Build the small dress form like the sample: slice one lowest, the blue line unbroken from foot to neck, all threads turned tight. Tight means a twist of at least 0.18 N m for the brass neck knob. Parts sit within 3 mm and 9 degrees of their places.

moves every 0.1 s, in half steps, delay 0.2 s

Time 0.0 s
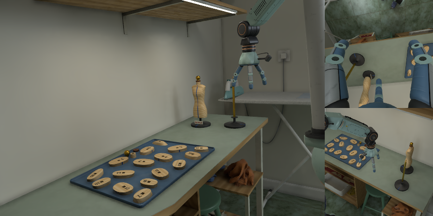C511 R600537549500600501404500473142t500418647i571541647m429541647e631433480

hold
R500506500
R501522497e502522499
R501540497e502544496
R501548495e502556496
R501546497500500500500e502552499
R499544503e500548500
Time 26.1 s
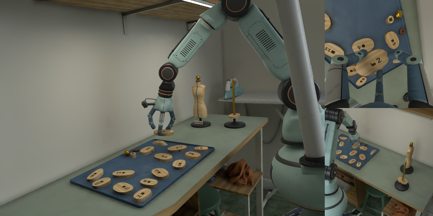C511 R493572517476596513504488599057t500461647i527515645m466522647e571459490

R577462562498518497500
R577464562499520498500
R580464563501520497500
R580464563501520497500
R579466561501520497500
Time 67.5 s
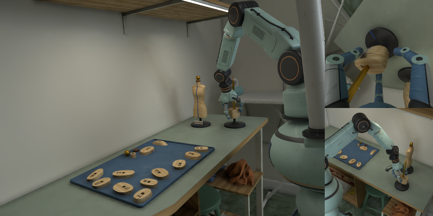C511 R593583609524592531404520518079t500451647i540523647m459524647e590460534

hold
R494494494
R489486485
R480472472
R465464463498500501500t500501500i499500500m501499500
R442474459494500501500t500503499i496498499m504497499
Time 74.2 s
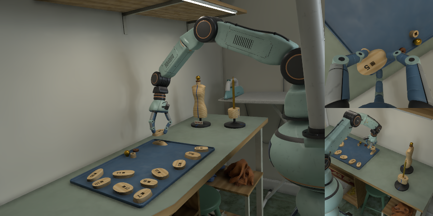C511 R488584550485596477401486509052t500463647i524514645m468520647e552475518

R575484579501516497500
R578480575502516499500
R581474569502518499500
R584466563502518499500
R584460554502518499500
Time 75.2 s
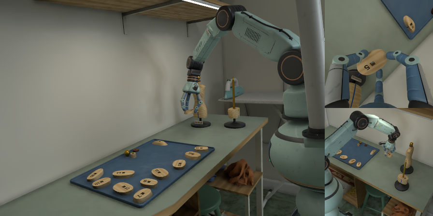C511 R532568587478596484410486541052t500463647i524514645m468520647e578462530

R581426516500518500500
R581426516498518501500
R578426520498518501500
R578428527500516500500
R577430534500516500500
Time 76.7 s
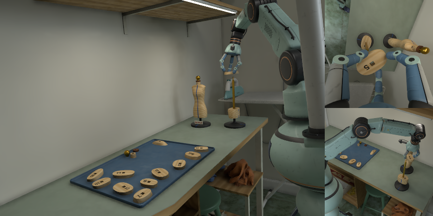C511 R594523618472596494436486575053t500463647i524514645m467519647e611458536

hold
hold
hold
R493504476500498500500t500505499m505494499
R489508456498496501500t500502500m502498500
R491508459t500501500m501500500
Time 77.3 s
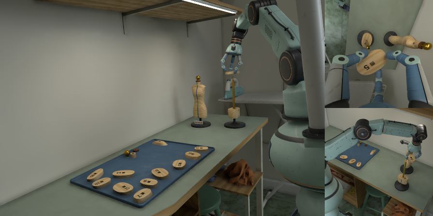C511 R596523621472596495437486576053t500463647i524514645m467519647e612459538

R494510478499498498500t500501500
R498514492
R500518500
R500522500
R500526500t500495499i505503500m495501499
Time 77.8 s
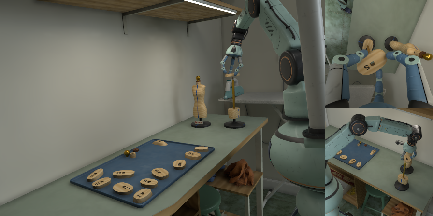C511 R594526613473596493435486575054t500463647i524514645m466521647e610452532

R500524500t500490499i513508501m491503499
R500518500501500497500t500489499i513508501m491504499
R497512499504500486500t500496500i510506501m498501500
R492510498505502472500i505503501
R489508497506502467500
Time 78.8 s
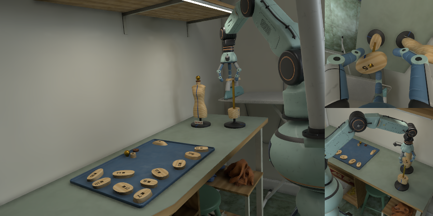C511 R593535613503600500434502575074t500454646i539523646m460522647e601452530

R493520500508502466500
R493520500506500467500t500505500i496498500m504497500
R496514500504500479500t500505500i496498500m504497500
R499506498501498495500t500502500i498499500m502499500
R501502495500484500500t500503499i496498499m504498499
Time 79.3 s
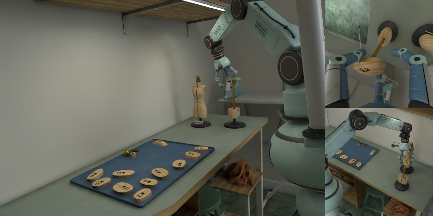C511 R592540613535593506438518576066t500459646i535520647m464521647e592455530

R502500492500470500500t500502500i498499500
R501500490500464500500t500503499i497498499m504498499
R504500491500462500500t500501500i498499500m502499500
R504500491500462500500t500500501i500500501m499500501
R504500491500464500500t500499501i501501501m499501501
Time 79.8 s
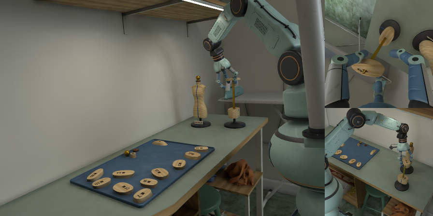C511 R592541612536592514425519563057t500463646i532518646m468518646e591451526

R505500493500464500500
R505500493500462500500
R507500492498462501500
R508500493498466501500
R504510495500480500500
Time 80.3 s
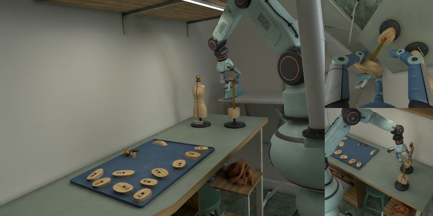C511 R593541610529592526408519533058t500463647i532519647m468519647e594444519

R501526497
R500548500
R498566501
R500574500
R500576500
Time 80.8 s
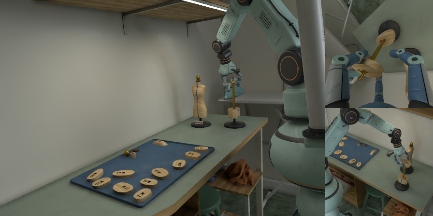C511 R594547609524592530403520517058t500463647i532519647m468519647e595443519

R500574500
R500574500
R500574500
R500570500t500494500i505503500m495502500
R500550500t500489500i508504500m492504500
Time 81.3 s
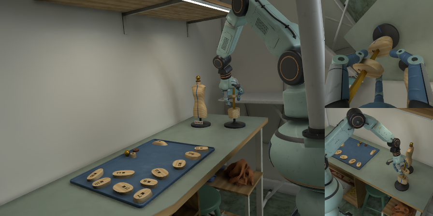C511 R594568609524592530404520518058t500463647i532519647m468519647e593452528

R500528500501498502500
R501514497t500495500
R499506498500500500500t500500499
R500502500t500501500i501501500
hold
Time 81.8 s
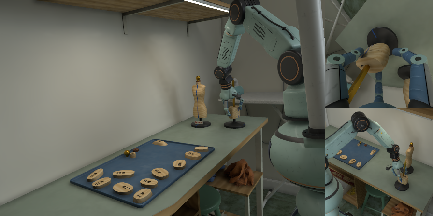C511 R594580609523592530403519517075t500453647i539522647m461522647e591458533

hold
hold
R494492494
R489484485
R480474472
R468464461t500505500i497498500m503498500
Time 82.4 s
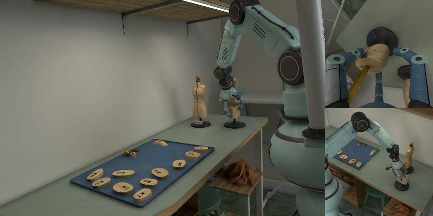C511 R593579609524592530403519517076t500454647i540523647m460523647e591458532

R454464443498504501500t500503499i496498499m504498499
R443472429495510503500t500504500i497498500m503498500
R438486420491514505500t500503499i496498499m504498499
R437498414490516506500t500500501i500500501m500500501
R437506414490518506500t500500501
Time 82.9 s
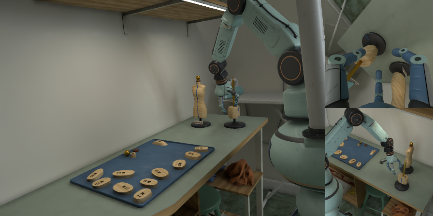C511 R583571596524593528404518520069t500457646i537521646m463521646e587449522

R438512411490520506500t500499500i501500500
R440514410489520504500
R442510411489522504500
R438504411489522504500m500500499
R434500413487524505500
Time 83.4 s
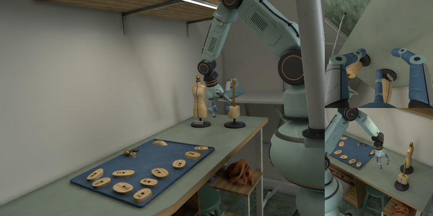C511 R566573571523596516408516535068t500458647i536521647m463521647e579445513

R431498415487524505500t500501500
R430496418488522502500
R428496419488522502500
R428496419488522502500
R429498416487522501500
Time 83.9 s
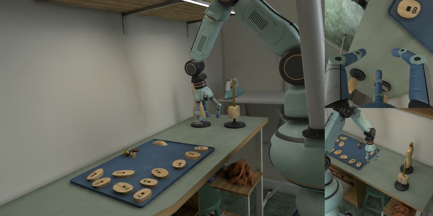C511 R548573547522598502416518552068t500458646i536521646m463521646e572444506

R431502415487522501500
R435506415488520500500
R439510413488520500500
R453516414489518501500
R469522421491514500500
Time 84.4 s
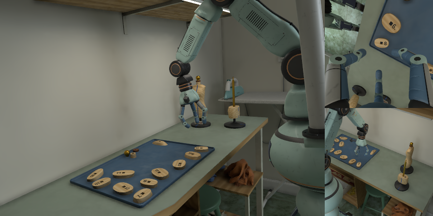C511 R530572523521597487428524565068t500458646i536521646m463521646e564446499

R486522443493510500500
R497518467
R502508487498502501500
R501502497
hold
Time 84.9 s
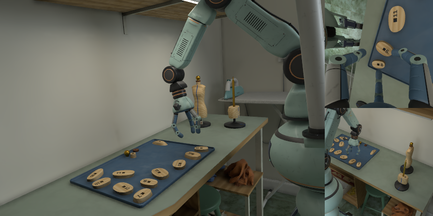C511 R523577505519596479436529571068t500458646i536521646m463521646e558449494

hold
hold
B499500500
B498500500
hold
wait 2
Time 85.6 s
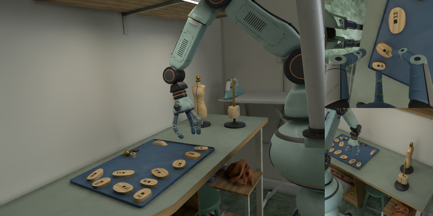C511 R523578505519596479436529572068t500458646i536521646m463521646e558449494

R503528498
R509556492
R510568490
R508564491
R509556492
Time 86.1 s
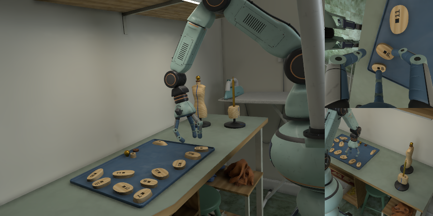C511 R524584504519596479436529571068t500458646i536521646m463521646e556452496

R508546493
R505534497
R502524499
R500512500
R500506500
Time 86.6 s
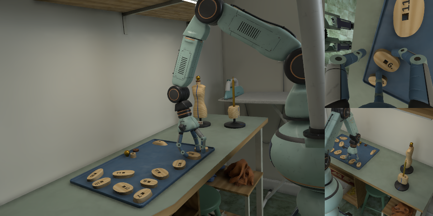C511 R526598502519596479436529571068t500458646i536521646m463521646e549460498

hold
Ri500501501
Rt500511500i490495500m510495500
Rt500512500
Rt500512500i489495500m510495500
Rt500505500i500501500m499501500
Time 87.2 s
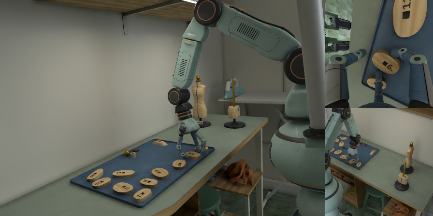C511 R526599502519596479436528572065t500460646i536520646m465520646e549461499

Rt500500499i498500500m502500500
Rt500502499i493498498m506498498
R500502500t500503499i491496498m509496498
hold
hold
hold
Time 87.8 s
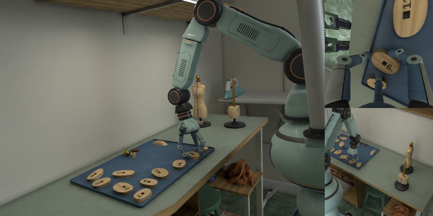C511 R526600502519596479436528572048t500472646i530516646m469516646e549462499

hold
hold
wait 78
R500486500
R501468502
R512444514500502500500
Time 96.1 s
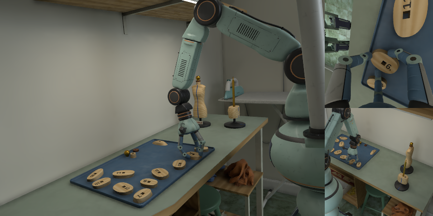C511 R526599502519596479436529571046t500474645i530514646m470515646e549462499

R527428531500504500500
R542430550500508500500
R555440563500510500500
R561448571500512500500
R563452574502512499500
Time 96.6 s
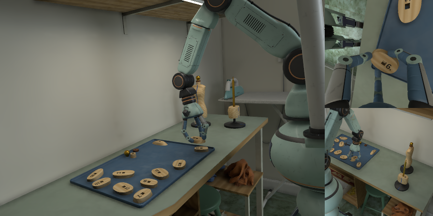C511 R533583510517596478439528574046t500474645i530514646m470515646e559451499

R565456573502512499500
R565458573502512499500
R568458574501514497500
R568458574501514497500
R567460572500514500500
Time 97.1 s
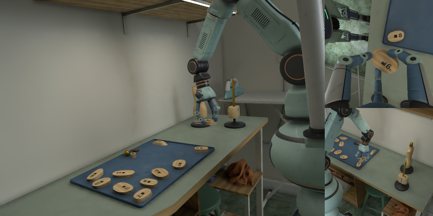C511 R549572529514596477447527581046t500474645i530514646m470515646e575442504

R567458572500514500500
R568458571502514499500
R568456571502514499500
R569456569501514497500
R569456569501516497500
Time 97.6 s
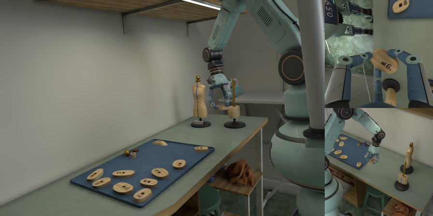C511 R570559551510596475460527588046t500474645i530514646m470515646e587439508

R569454569500516500500
R567454570500514500500
R567454570499514498500
R567452570499514498500
R566452571501514497500
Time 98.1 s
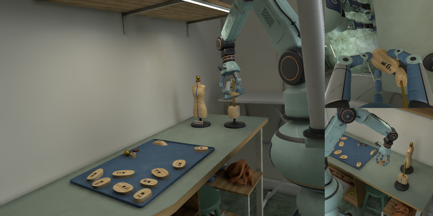C511 R589546570507596474473527592046t500474645i530514646m470515646e597439514

R563452570501512497500
R562452573500512500500
R558450577500512500500
R545452583500512500500
R527456588499512498500
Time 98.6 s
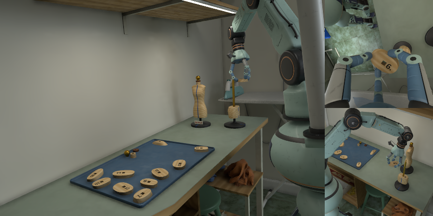C511 R606532590504596472485528595046t500474645i530514646m470515646e606445523

R494472582499510498500
R464490571500508500500
R463498551
R475502533500502500500
R487502514500502500500
